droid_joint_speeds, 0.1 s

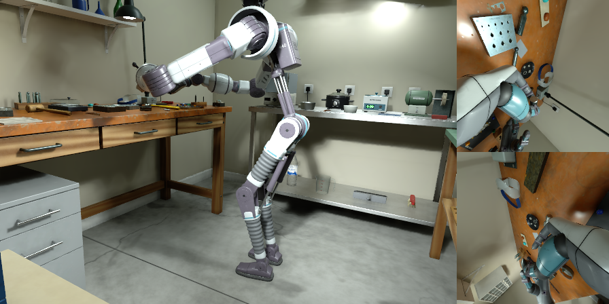R joints 60 47 -48 104 68 -25 144, 811 -91 1068, 44 86 27, 52 1 -86, 29, tips 21 23 153, 22 92 155, 9 54 93. L joints 69 42 -58 101 54 -24 160, 838 24 1082, 45 -85 27, -52 0 85, 4, tips 23 -41 153, 24 -75 154, 9 -56 78. Torso joints 501. Base. Camera -544 1629 1069, 43 -88 -21, -90 -44 4

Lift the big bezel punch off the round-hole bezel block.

[0.02, -0.10, 0.02, -0.02, -0.13, -0.07, 0.09, 0.75, 0.000, 0.000, 0.000, 0.000, 0.000, 0.000, 0.000, 0.000, 0.000, 0.00, 0.00, 0.00, 0.00, 0.00, 0.00, 0.00, 1.00, 0.000, 0.000, 0.000, 0.000, 0.000, 0.000, 0.000, 0.000, 0.000, 0.000, 0.000, 0.000, 0.00]
